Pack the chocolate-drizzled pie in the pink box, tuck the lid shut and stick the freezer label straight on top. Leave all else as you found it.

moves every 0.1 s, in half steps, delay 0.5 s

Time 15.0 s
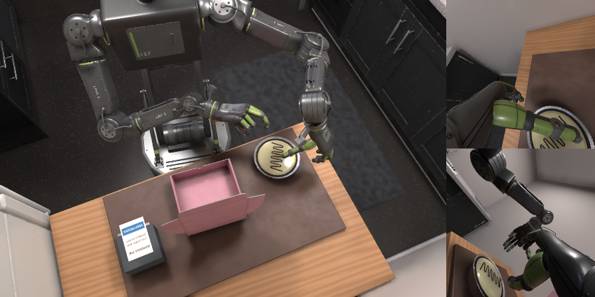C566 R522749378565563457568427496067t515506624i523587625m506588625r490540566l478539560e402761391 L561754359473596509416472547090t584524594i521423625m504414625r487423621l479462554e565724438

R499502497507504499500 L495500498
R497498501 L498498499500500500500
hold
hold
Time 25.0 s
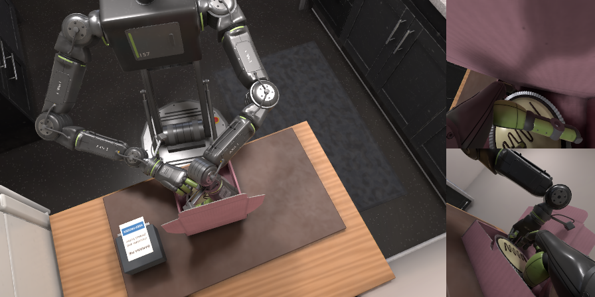C566 R472770335562571466562429466061t516511625i523587625m506588625r490540566l478539560e356746384 L490775324477597512415474546091t584524594i522422625m504414625r484426622l479462554e524722393

R488458512t500499500 L503458503494500489500i494492497r497494503
R488452517 L500452511i497495499r496501502
R486446522t500497500e477454488 L495448517497500497500i501501500r497505501e507472499
R485448524t500497500e478454490 L490448522i503504501
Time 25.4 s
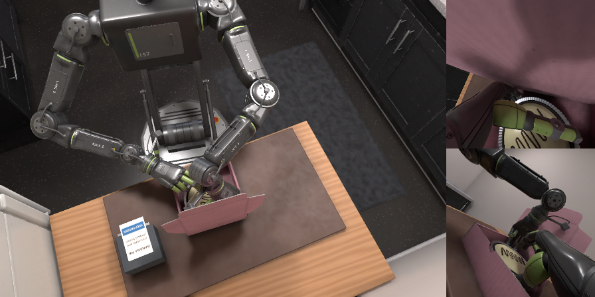C566 R469767337562570466562429466063t515510624i523587625m506588625r490540566l478539560e353745384 L492773322480597511414478546089t584524594i524426627m504414625r491424619l479462554e524721393

R488460521 L491458520r499503500
R493474516 L495474515
L499488508
hold
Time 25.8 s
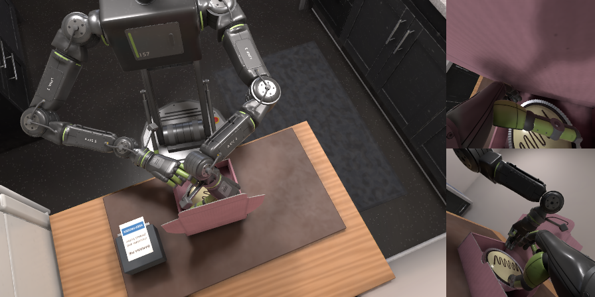C566 R466756340563570466562429467064t515508624i523587625m506588625r490540566l478539560e348736382 L493762323487599507413485547092t584524594i518419624m504414625r488420622l479462554e526715393

hold
hold
hold
hold
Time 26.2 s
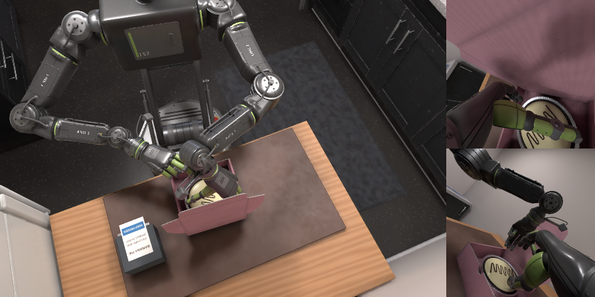C566 R465750343563570466562429467067t515506624i523587625m506588625r490540566l478539560e345731382 L491756326487599507413486547091t584524594i521422625m504414625r487423622l479462554e527712393

R503496503 L503498503
L503498503
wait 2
Lt499500501
Lt489500509i501494502m500498501r500503499
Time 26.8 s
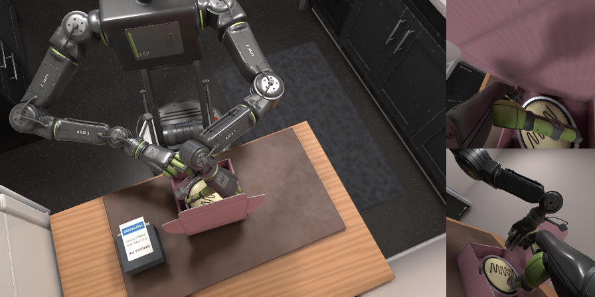C566 R465750343563570466562429467067t515506624i523587625m506588625r490540566l478539560e345731382 L491756326487599507413485547091t584524594i521422625m504414625r487423622l479462554e527712393

Lt468498520i502484502m501492501r501521489l500500501
Lt451494524i502480500m502485500r502535469l500500503
Lt447491518i502483498m502483499r502530453l500500504
Lt466491509i501489498m501488499r502515462l500499504
Li501493498r501502477
Lt492497501r500500492
